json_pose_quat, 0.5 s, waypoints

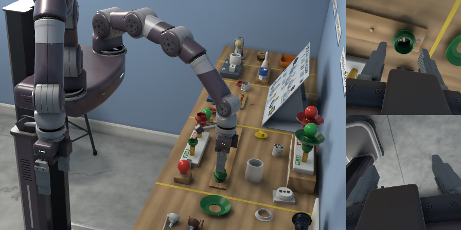R 189 -524 1067, 0 0 -100, 0 -100 0, 94. L 551 -32 878, 0 1 -100, 6 -100 -1, 57. Base. Camera 690 -1415 1792, -20 86 -47, 97 25 5
{"right": {"position": [0.189, -0.524, 1.067], "rotation": [0.001, -1.000, 0.000, 0.001], "gripper": 0.094}, "left": {"position": [0.551, -0.032, 0.878], "rotation": [0.003, -0.999, -0.032, 0.001], "gripper": 0.057}, "base": [0.000, 0.000, 0.000]}

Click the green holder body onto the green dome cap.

{"right": {"rotation": [0.000, -1.000, 0.000, 0.000]}, "left": {"position": [0.555, -0.032, 0.845], "rotation": [0.001, -0.999, -0.037, 0.000]}}
